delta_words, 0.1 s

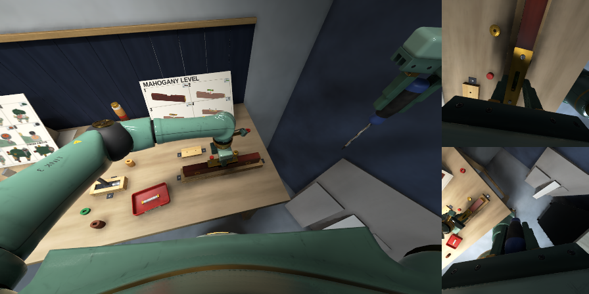R 353 196 248, 2 100 0, 97 -2 -24, 29. L 8 541 319, 1 100 1, 23 0 -97, 32. Base. Head -4 54. Camera 627, 0 81 58, 100 0 0

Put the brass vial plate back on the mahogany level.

R right 0 close 29 L down 2 close 6 E500500
